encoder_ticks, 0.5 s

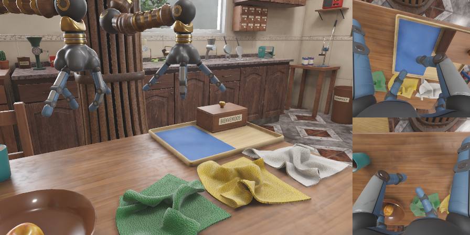R joints 71 53 -116 114 46 -85 8, 501 -252 197, 0 0 -100, 71 71 0, 42, tips 0 -30 179, 144 0 160, 0 31 179, -146 0 158. L joints -93 39 107 111 -37 -96 -57, 501 109 198, 0 0 -100, -83 55 0, 42, tips 0 31 179, 144 0 160, 0 -30 178, -146 0 157. Torso joints 608. Base. Camera 1280 -357 389, -83 46 -30, 49 87 0
2857,2656,727,3342,2572,1079,2143,42,0,-30,179,144,0,160,0,31,179,-146,0,158,995,2487,3264,3312,1631,953,1401,42,0,31,179,144,0,160,0,-30,178,-146,0,157,608,0,0,2048

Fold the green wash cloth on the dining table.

2861,2656,724,3350,2569,1077,2148,42,0,-30,178,147,0,156,0,31,179,-146,0,158,988,2488,3271,3320,1633,952,1398,42,0,31,179,147,0,157,0,-31,179,-147,0,157,608,92,-42,2048
